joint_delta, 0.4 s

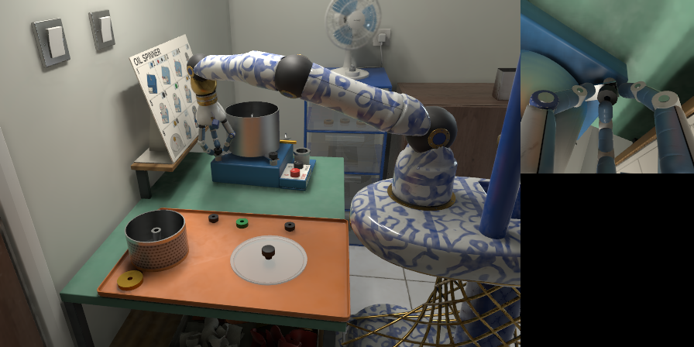R joints -10 64 -61 55 45 84 -31, 631 -174 117, -8 -11 -99, 99 -8 -7, 22, tips 0 -26 146, 21 12 147, -7 2 139. Torso joints 451. Base. Camera 280 945 594, 17 -88 -44, -98 -17 -4

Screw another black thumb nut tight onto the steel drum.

R487503490524509476432517t500500500i500500500m479516509
